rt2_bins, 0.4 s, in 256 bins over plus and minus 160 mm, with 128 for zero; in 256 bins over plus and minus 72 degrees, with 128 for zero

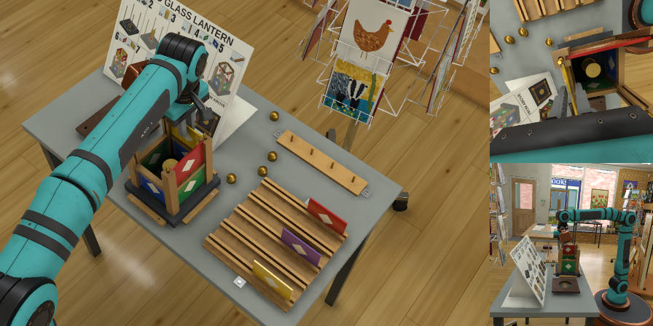R 622 156 174, 0 0 -100, -100 2 0, 16. Camera 78 -397 1172, 46 32 -83, 62 -78 4

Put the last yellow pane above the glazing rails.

0 127 126 157 128 128 128 196
